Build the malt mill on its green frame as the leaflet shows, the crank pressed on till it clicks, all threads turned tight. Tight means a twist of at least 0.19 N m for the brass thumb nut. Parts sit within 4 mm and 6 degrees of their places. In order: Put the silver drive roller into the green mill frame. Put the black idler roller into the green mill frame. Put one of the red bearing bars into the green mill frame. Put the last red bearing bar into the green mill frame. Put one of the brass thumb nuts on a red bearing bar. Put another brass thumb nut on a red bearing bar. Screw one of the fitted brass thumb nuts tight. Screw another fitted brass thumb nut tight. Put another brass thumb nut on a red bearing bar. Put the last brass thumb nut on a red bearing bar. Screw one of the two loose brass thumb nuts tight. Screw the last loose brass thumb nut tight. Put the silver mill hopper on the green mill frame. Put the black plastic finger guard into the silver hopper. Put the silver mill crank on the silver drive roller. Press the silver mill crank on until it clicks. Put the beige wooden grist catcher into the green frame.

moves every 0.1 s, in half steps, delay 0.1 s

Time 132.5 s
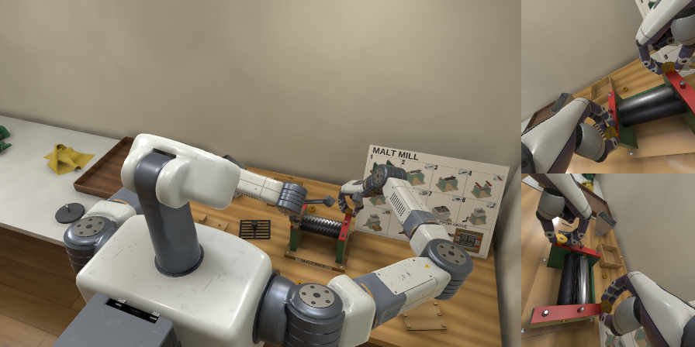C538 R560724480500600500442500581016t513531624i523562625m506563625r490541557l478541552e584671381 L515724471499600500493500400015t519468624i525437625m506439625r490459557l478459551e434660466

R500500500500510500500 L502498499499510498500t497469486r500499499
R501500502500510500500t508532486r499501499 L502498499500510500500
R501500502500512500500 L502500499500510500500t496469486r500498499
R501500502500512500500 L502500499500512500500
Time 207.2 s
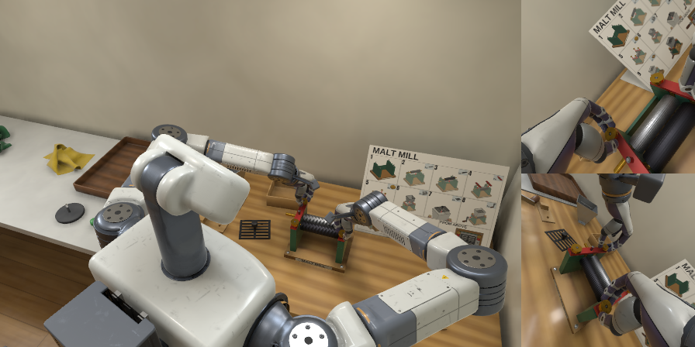C538 R551724457500600500490500600017t514531624i524563625m506563626r490543556l478542551e586650361 L525724495500600500430500429017t515470624i524438626m506438625r490457556l478458551e425656481

R500500500500572500500e490508524 L501498499500570500500
R500500500500574500500 L501498499499572499500
R499500501500572500500 L500498500499570499500
R499500501500570500500 L500498500501568499500
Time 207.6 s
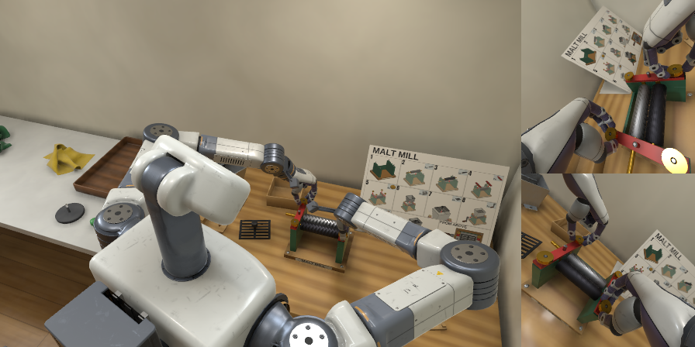C538 R551724457500600500539500592017t515531624i524563625m506563626r490543556l478542551e583653367 L525724494500600499404500471017t515471624i524438626m506438625r490457556l478458551e422656481

R500500500500568500500e471506550 L503498500501568499500
R500500500499574501500 L503498500500574500500e520552492
R499500501499584501500 L503498500500584500500m500507497e541576485
R499500501499588501500 L500500500500588500500e558574480
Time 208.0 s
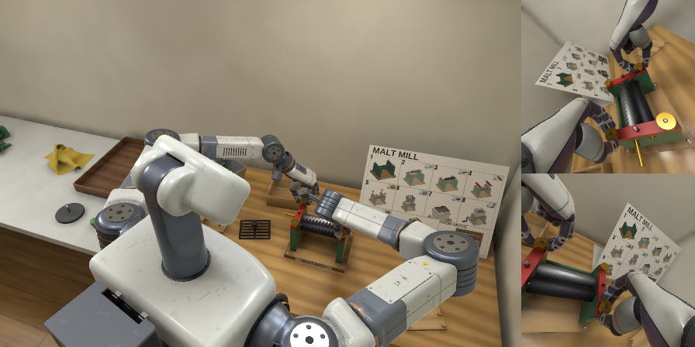C538 R551724457500600500579500561017t515531624i524563625m506563626r490543556l478542551e577655377 L525723495500600500402500521017t516471624i524438626m506439625r490457556l478458551e426666480

R500500500499574499500 L500500500500574500500
R500500500499554499500 L501498499500554500500
R500500500499530501500 L501498499501532501500
hold
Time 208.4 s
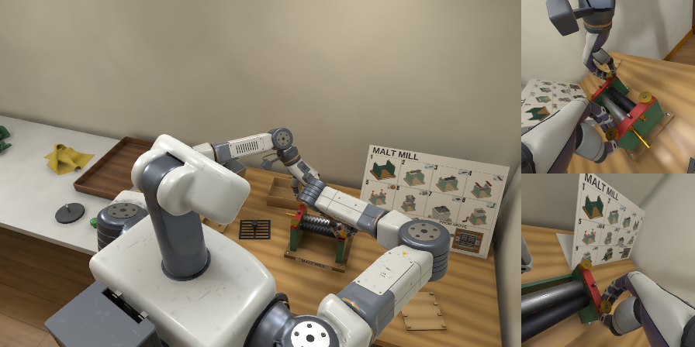C538 R551724457500600500598500519017t514531624i524563625m506563626r490543556l478542551e570658385 L525723494501600499422501563017t516471624i524438626m507439625r490457556l478458551e436671477

Lt499480493
hold
Rt504516495i499492497m500492496 Lt499484495i499508497m500505498
R500500500500502500500t501506499i499497499m500497499 L500498500500502500500t500494498i499503499m500502499
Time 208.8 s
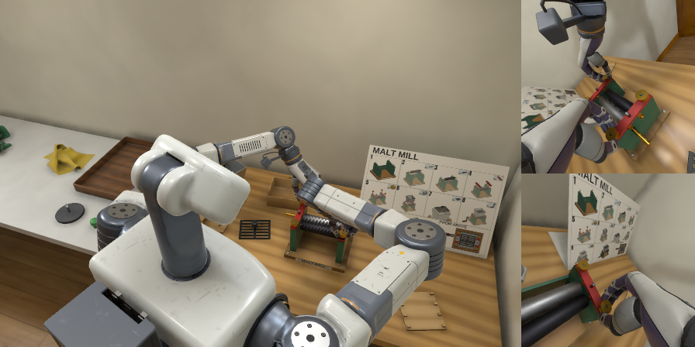C538 R551724457499600500599501517017t514531624i524563625m506563626r490543556l478542551e570658385 L525723494500600500424500565017t516471624i524438626m507439625r490457556l478458551e437671477

Rt500499500i500501500m500501500 Lt500501500i500499500m500499500
R500500500500490500500t500497500i500503500m500503500 L500500500501488501500t500503500i500497500m500497500
R500500500500470500500t500496500i500505500m500505500 L499500499501470501500t500504500i500495500m500495500
R501500499500444500500t501495500i500506500m500506500r500498503l500500502 L497502500501444501500t499505500i499492500m500494500r500501502l500501503
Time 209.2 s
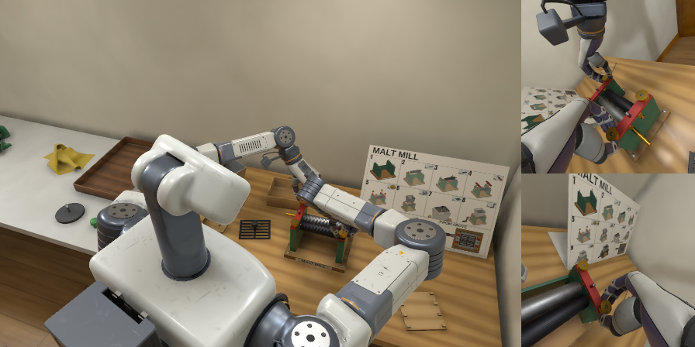C538 R551724457500600500598500521022t514528624i524565625m506566626r490543556l478542551e572657383 L525723495500600500421500561023t516474624i524436626m507437625r490457556l478458551e434671478

R501500499500424500500i500503500r500498506l501498505e543480447 L497502500500424500500t499503500i500495500m500495500r500502506
R500500497500414500500m500501500r500499504l501497505 L499500499500414500500t499500500r500502504l501503504
R500500497500416500500r500500503l501498505 L497498497499416499500r500503504l501501505
R501500499500420500500r500500502l500500503e535484444 L500498497499420499500i500501499r500502504
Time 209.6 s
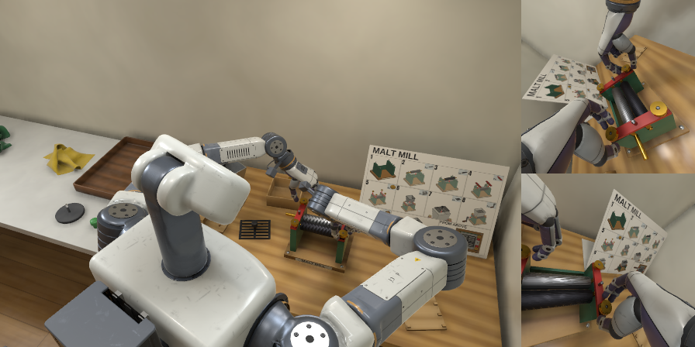C538 R551724457500600499573500568031t515524624i524569625m506570626r490541561l479540556e580654372 L525723495500600501401500513031t515477624i524430626m507431625r490459561l479461555e422669479

R503500500501420501500l500500502 L500502497499420499500
R501500501501420501500r500500502l500500502 L501502499500418500500l500500502
R501500499501418501500r500500502e518472464 L500500500499416501500r500499502e506498500
R501500499500420500500 L501498501500418500500e527516496
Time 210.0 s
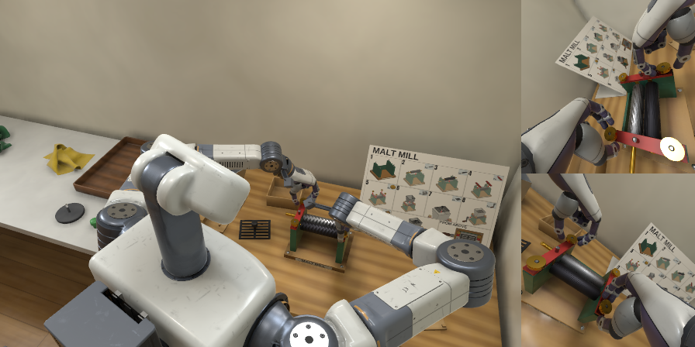C538 R551724457500600499524500597031t515524624i524569625m506570626r490541563l479539559e585650363 L525724494500600500410500457030t515476624i524431625m507431625r490461564l479460559e421667480

R503498500500426500500r500500502 L501500501500426500500
R501500501501434501500 L501502501500434500500
R503500503501438501500r500499501 L501500501500436500500
R501500501500436500500e501552496 L501500499500434500500e551506492
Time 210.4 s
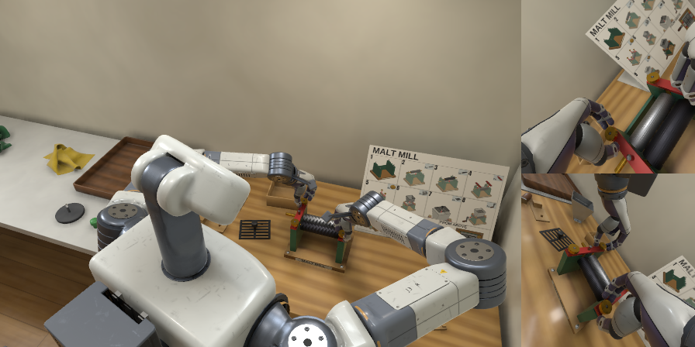C538 R551724457500600500474500597031t515524624i524569625m506570626r490541565l479539559e586648361 L525724494500600500443500418030t515476624i524431625m507431625r490460566l479461560e428671479

R501500501500430500500e497588497 L501500499499430501500
R501502499500424500500e487596510 L501500499499426501500
R501502499500420500500 L503502500500422500500
R500500500500408500500 L501502501500410500500
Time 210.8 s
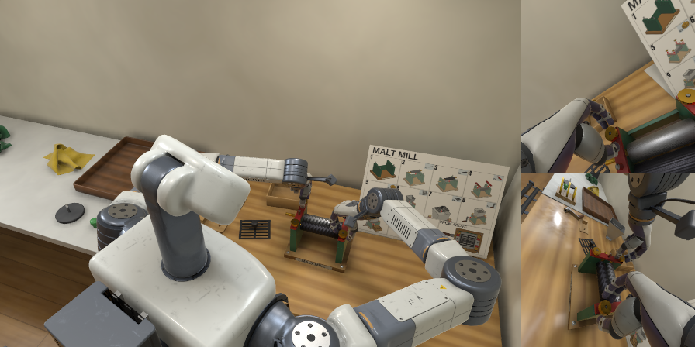C538 R551724457500600500431500573031t515524624i524569625m506570626r490540566l479539559e584664364 L525723494500600500489500401030t515476624i524431625m507431625r490460566l479461560e440673476

R499500501500394500500 L499502501499396501500
R500500503500386500500 L500502500499386501500e601506455
R500502503500386500500 L501504499499386501500e598476458
R499500501500406500500 L503498500501408501500e577458468
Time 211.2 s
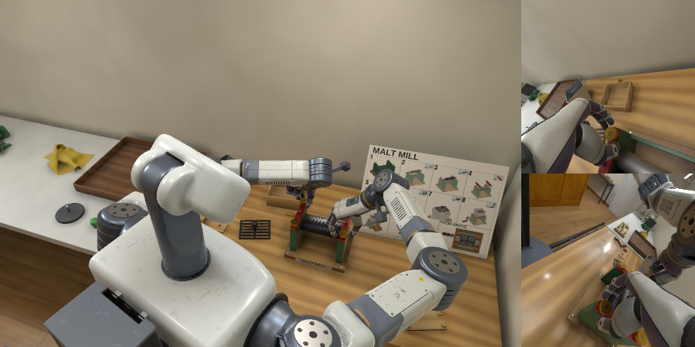C538 R551724457499600500400499507031t515524624i524569625m506570626r490540566l479539559e571667382 L525724494500600500560499420030t515476624i524431625m507431625r490460566l479461560e460673468

R499498501500436497500 L499498501501440501500e551466478
R501496499500468497500 L497498500500470500500
hold
R501502499
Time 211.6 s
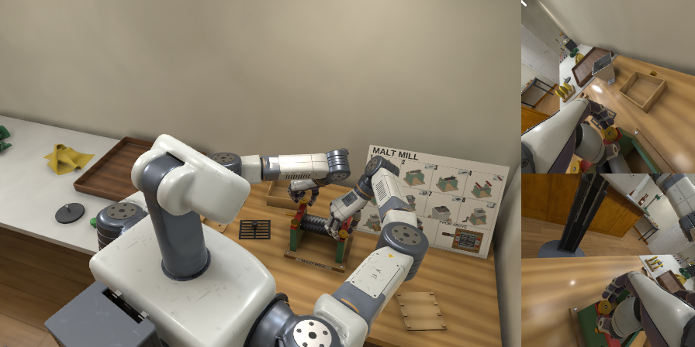C538 R551723457499600500405499468031t515524624i524569625m506570626r491540566l479539559e563665390 L525723494500600500586500448030t515476624i524431625m507431625r490460566l479461560e466669465

R501502501
L501500501500500500500
hold
hold
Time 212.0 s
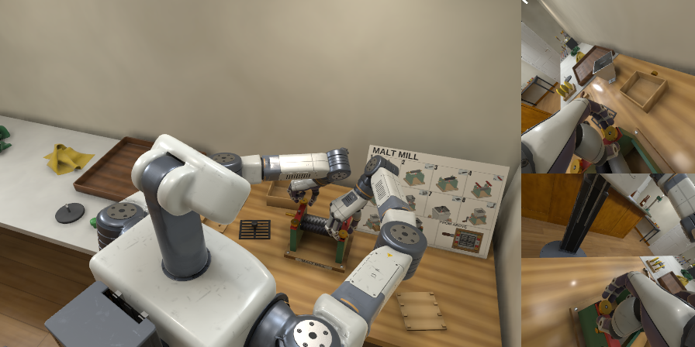C538 R551724457499600500405500468031t515524624i524569625m506570626r490540566l479539559e563665391 L525724494500600500586500448030t515476624i524431625m507431625r490460566l479461560e467669465

Rt500505500i500495500m500494500 L500500500t500495500i500503500m500504500
Lm500505500
Rt500505500i500495500m500494500 Lt500495500i500503500
Rt500505500i500495500m500494500 Lt500496500i500503500m500505500
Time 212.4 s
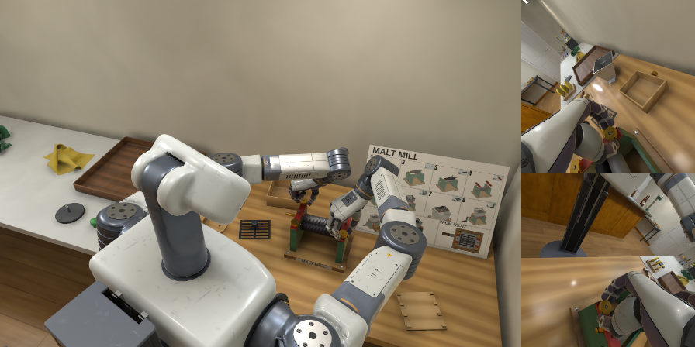C538 R551724457500600500405500468022t515528625i524565625m506565626r490540566l479539559e563665391 L525723494500600500586500448022t515472624i524434625m507434625r490460566l479461560e467669465

Rt500499500i500495500m500499499 Lt500501500i500503501m499500500
Rt500503499i499498499m500497498 Lt500501500i500503501
Rt501512497i499496498m500494497r500501498l500500498 Lt500498499i500499500m500502499
Rt501516495i498494497m500492497r500500497 Lt501491498i499502499m500505499r500500499l500500499
Rt501515496i499494498l501500497 Lt501487497i499504498m500507498r500500497l500500497
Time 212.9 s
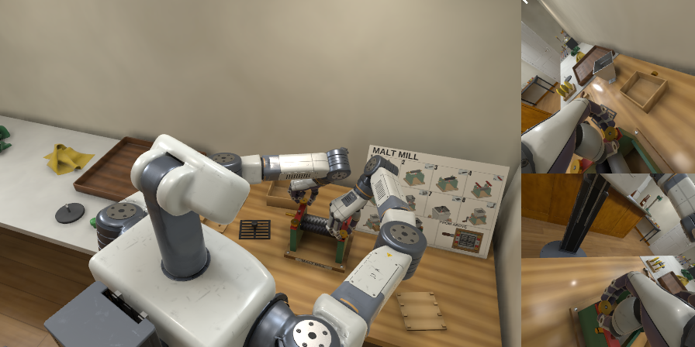C538 R551724457500600500405500468019t515529624i524563625m507563625r490540565l479539558e563665391 L525723494500600500586500448021t515471624i524435626m506435625r490460566l479461560e467669465

Ri499493498r500500497 Lt501491498m500505498l501500497
Rm499492497r500500497l501501498 Lt501489498i499505499m500506498r500500497
Rl500500498 Lt501488496m500507497r500500497l501499498e500490503
R500500500500502500500r499500497l500500498 L500500500500502500500t501486496i499506498l500500498
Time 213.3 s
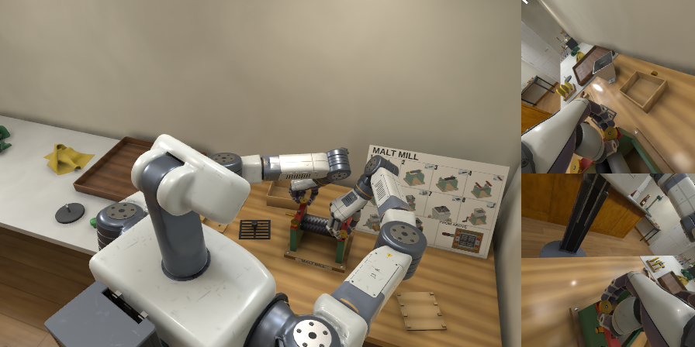C538 R551724457500600500405500468018t515530624i524563625m506563625r491540561l479540556e563665391 L525724494500600500586500448019t515470624i524436625m506436625r490460562l479460556e467668465

R500500500500504500500 L500500500500506500500t501487496m499508497r500500497l500500498e497488506
R500500500500508500500r500501497l500501498 L500500500500508500500r500500497l500500498e496486507
R500500500500520500500 L500500500500520500500l500499498e488476514
R500500500500536500500 L500500500500536500500
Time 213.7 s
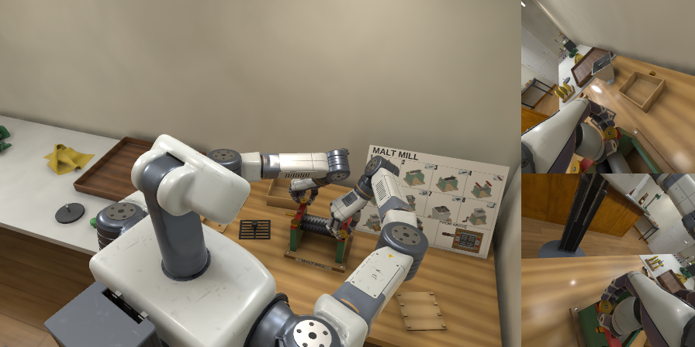C538 R551724457500600500404500472018t515530624i524563625m506563625r490541558l479540553e565666389 L525724494500600500583500444018t515469624i524436625m506436625r491460559l479460554e465665467

R501500499501568499500r499501499l500501498 L500500500500566500500t501486496r499499498l500499498e451478533
R501500499501598499500e580504404 L500500500500596500500t500486496
R501500499500612500500t502514496r500501499 L499498499500612500500t499484495r500499499
R501500499500612500500t503517495i498492498m500491497r500501499 L499500499500612500500t500482494i499507498m500509496r500498499l500499499
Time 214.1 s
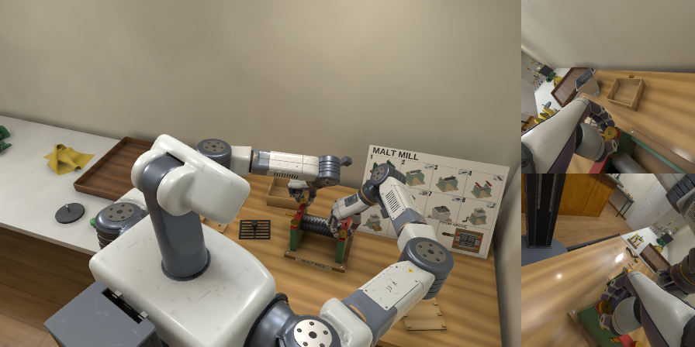C538 R551724457501600500403501525018t514530624i524563625m506563625r490542557l478542551e578667372 L525724494500600500543500410018t516469624i524436625m505437625r490459557l478459552e452660474

R500500500501600501500t503518494i498491497m500490496r500502499e547470425 L500500500500598500500t499481494i499508498
R500500500501586501500t503519494i498490497 L500498500500586500500t499482494
R500500500501576501500 L500498500499576499500r500499500
R500500500500572500500 L500498500499572499500
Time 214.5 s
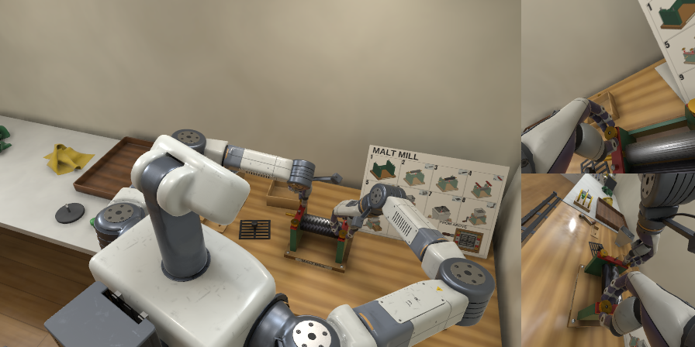C538 R551724457500600499440501580017t514530624i524562625m506563625r490543556l478542551e586660361 L525724494499600500477500403017t516468624i524436625m505437625r490458556l478458551e436658479

R500498500500570500500e509446492 L500498500501568499500e447492509
R500500500500566500500 L500498500501564499500
R501500499500566500500 L500498500500564500500
R501500499500570500500 L500498500499568499500
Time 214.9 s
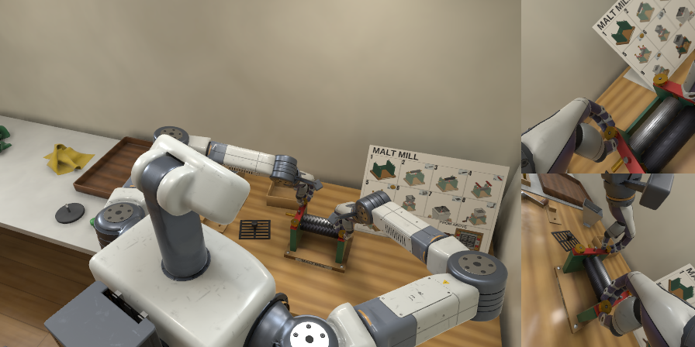C538 R551724457500600500484500599017t514531624i524562625m506563625r490543556l478542551e586653360 L524724494499600500434500425017t516468624i524436625m505437625r490457556l478458551e426657481

R500500500500574500500 L500498500499572499500e469490502
R500500500500578500500 L500498500500576500500
R500500500500576500500t504518494 L501498501501574499500
R500498500500572500500e478508543 L501498501501572499500
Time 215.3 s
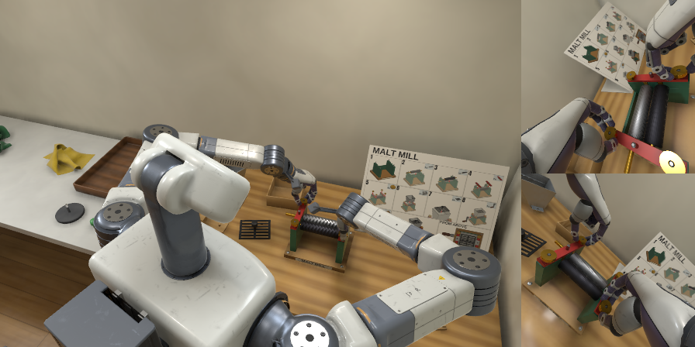C538 R551724457500600500535500594017t514531624i524563625m506563625r490543556l478542551e584656365 L524724494499600500406499467017t515469624i524437625m505437625r490457556l478458551e421656481

R500500500500570500500 L501498501500570500500
R500500500500570500500 L503498500500572500500e517542495
R500500500500578500500 L503498500500580500500e533568488
R500500500500586500500 L501498501500586500500t498481494i499507498e554576481
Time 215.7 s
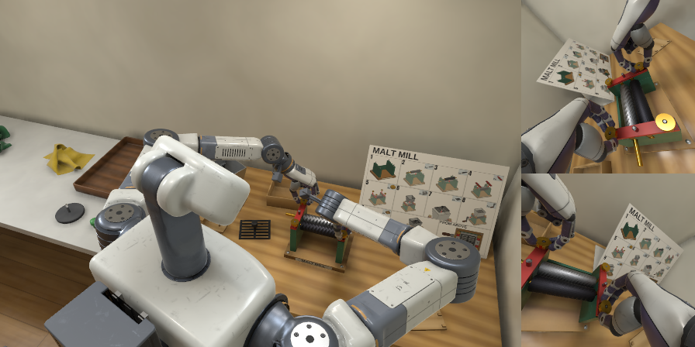C538 R551724457500600500577500564017t515531624i524563625m506563625r490543556l478542551e578658375 L524724494500600500401500517017t516469624i524437625m505437625r490457556l478458551e425664480

R500498500499578499500 L500500500500580500500
R500498500497560500500 L500500500500562500500
R500498500500536500500 L501498499500536500500
R500498500500516500500 L501498499500516500500
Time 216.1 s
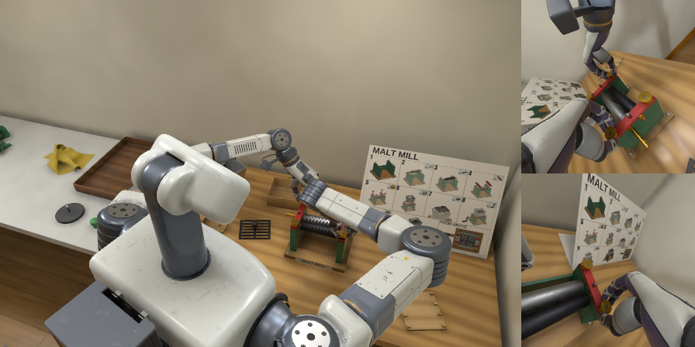C538 R551724457500600500598500520017t515530624i524563625m506563625r490543556l478542551e571661384 L525724495501600500421500562017t516469624i524437625m505437625r490457556l478458551e435671478

hold
hold
hold
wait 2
Lt497482493
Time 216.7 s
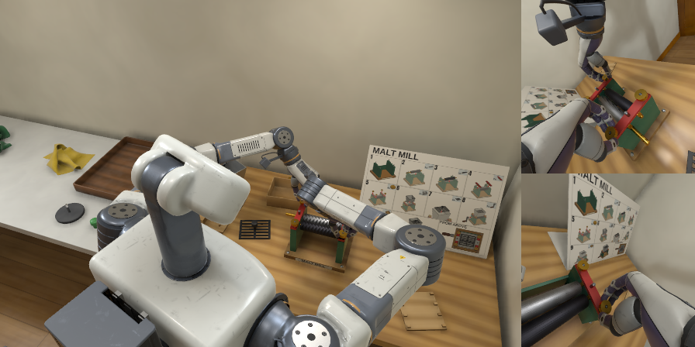C538 R551724457500600500599500517017t515530624i524563625m506563625r490543556l478542551e570661384 L525724495501600500423501564017t516469624i524437625m505437625r490457556l478458551e436671477

hold
hold
L500500500500500500500
hold
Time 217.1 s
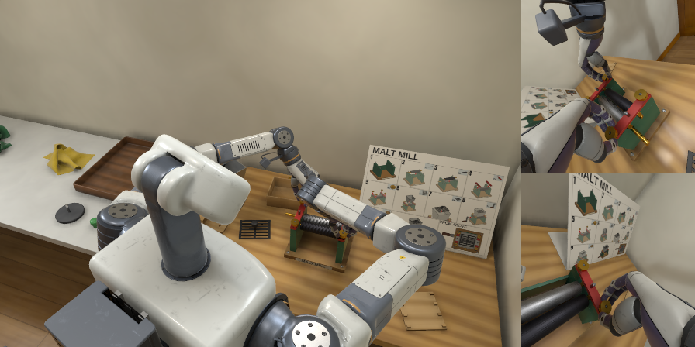C538 R551724457500600500599500517017t515530624i524563625m506563625r490543556l478542551e570661384 L524724495501600500423501564017t515469624i524437625m505437625r490457556l478458551e435671477

hold
hold
R500498500500502500500t503515495i498492497m500492497 L501498499500502503500t498486495i499506498m500508497
Rt501506499i499497499m500497499 Lt499494498i499502499m500503499
R500498500500488500500t500499500i500501500m500501500 L501498499500488503500t500501500i500499500m500499500
